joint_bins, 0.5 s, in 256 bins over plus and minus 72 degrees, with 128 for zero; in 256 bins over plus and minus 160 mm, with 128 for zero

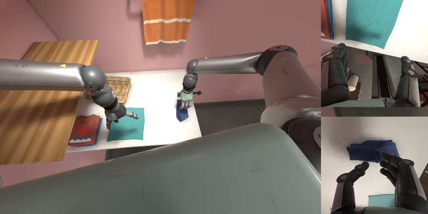R joints 78 45 -109 94 -64 -8 -36, 481 -273 94, -6 0 -100, -99 10 6, 26, tips 0 -22 145, 23 21 146, 0 21 146, -23 21 147. L joints 99 31 -114 126 -70 -5 -88, 391 126 229, 0 0 -100, 0 -100 0, 126, tips 0 76 145, 23 -74 147, 0 -74 147, -23 -74 147. Torso joints 890. Base. Camera 120 -16 798, 47 -11 -88, -24 -97 0

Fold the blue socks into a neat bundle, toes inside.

126 136 124 166 130 98 153 74 128 127 128 128 130 128 128 130 128 128 129 128 128 128 128 127 128 128 127 255 128 128 128 128 128 128 128 128 128 128 128 128 128 128 128 128
